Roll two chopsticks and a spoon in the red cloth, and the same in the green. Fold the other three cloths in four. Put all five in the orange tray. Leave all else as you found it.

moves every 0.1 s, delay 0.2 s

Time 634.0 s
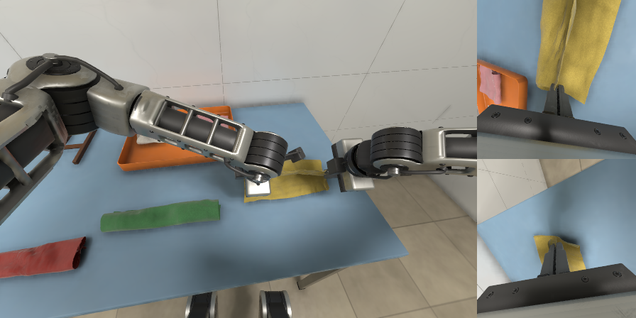C549 R557600324497589545506545411002e616524267 L503599321496589545506545411002e437530306 E500549

R500506497501500500500 L499506498
R501504499 L500504499
R501502500 L500502500
L500501500501500500500
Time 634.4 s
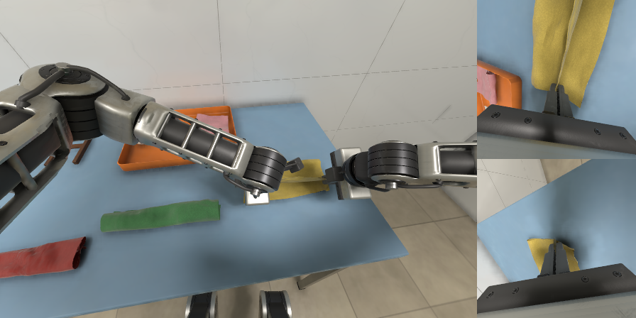C549 R556604323497588547506547412002e617526266 L503603320497588546506547412002e438532306 E500549

hold
hold
hold
R500500500500499500500 L499499499500498501500
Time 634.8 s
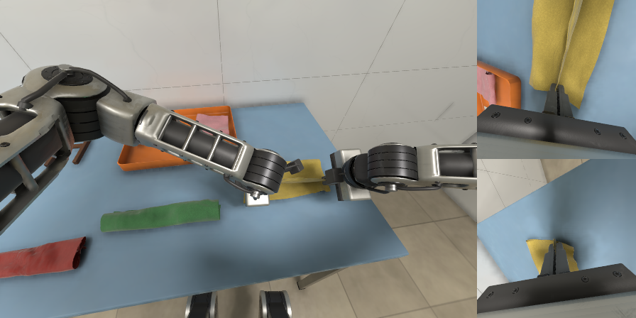C549 R557604323497588547506547412002e617526266 L503604319497588547506547412002e438532306 E500549

R500500500500497500500 L500499498500497501500
R501500500501496500500 L501500496500496500500
R501500500501496500500 L500501495500496500500
R500500500500496500500 L500500496500496500500
